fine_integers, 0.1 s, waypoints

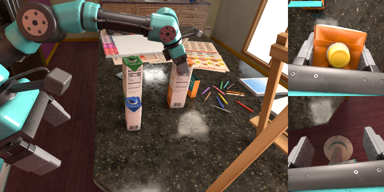R 428 -200 259, 46 -7 -88, -15 -99 0, 94. L 871 104 195, 45 -12 -88, -24 -97 1, 64. Camera 504 -441 512, 29 75 -60, 94 -33 5
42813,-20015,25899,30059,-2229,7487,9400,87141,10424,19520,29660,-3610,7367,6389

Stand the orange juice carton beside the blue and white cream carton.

41089,-22328,26831,30019,-2384,7358,9400,87183,10436,19868,29683,-3647,7399,5931
